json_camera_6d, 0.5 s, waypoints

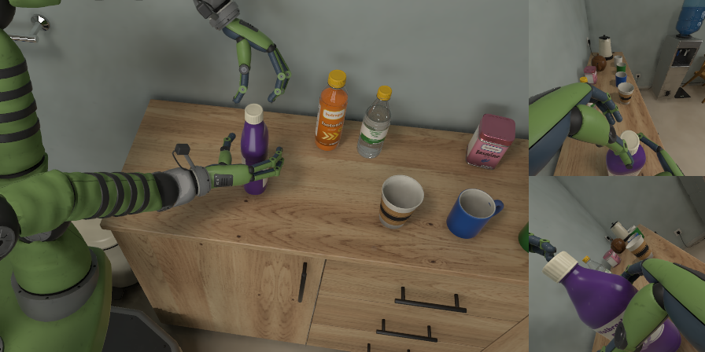R -24 -70 1086, 40 -56 72, 91 33 -24, 101, tips 15 -17 143, 23 101 144, 6 99 144. L -22 -167 975, 0 92 40, -100 1 -1, 56, tips 15 -7 146, 23 -77 143, 6 -79 143. Camera 966, 0 -58 -81
{"right": {"position": [-0.024, -0.070, 1.086], "rotation": [0.107, -0.756, -0.646, 0.911, 0.335, -0.241], "gripper": 0.101, "thumb": [0.015, -0.017, 0.143], "index": [0.023, 0.101, 0.144], "middle": [0.006, 0.099, 0.144]}, "left": {"position": [-0.022, -0.167, 0.975], "rotation": [0.010, 0.400, -0.917, -1.000, 0.007, -0.008], "gripper": 0.056, "thumb": [0.015, -0.007, 0.146], "index": [0.023, -0.077, 0.143], "middle": [0.006, -0.079, 0.143]}}

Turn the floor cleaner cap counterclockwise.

{"right": {"position": [-0.024, -0.070, 1.086], "rotation": [0.106, -0.756, -0.646, 0.910, 0.335, -0.243], "gripper": 0.089, "thumb": [0.015, -0.012, 0.145], "index": [0.023, 0.093, 0.144], "middle": [0.006, 0.089, 0.144]}, "left": {"position": [-0.022, -0.140, 0.986], "rotation": [0.007, 0.399, -0.917, -1.000, 0.010, -0.003], "gripper": 0.063, "thumb": [0.015, -0.002, 0.145], "index": [0.023, -0.080, 0.144], "middle": [0.006, -0.080, 0.144]}}
